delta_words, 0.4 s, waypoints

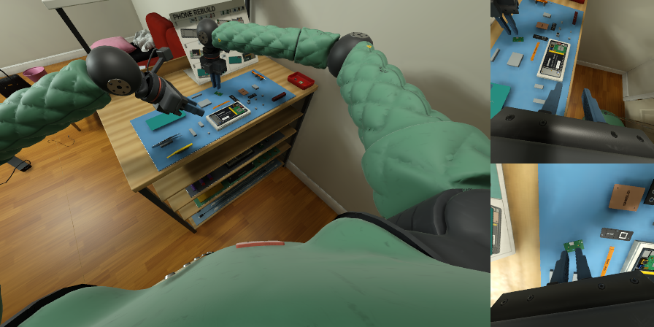R -138 454 755, 0 100 0, 86 0 -52, 14. L -151 330 424, 53 74 42, 62 0 -78, 38. Base. Camera 505, 0 83 55, 100 0 0

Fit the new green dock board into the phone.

R right 1 down 31 away 1 tipaway 0 L right 0 B500500500
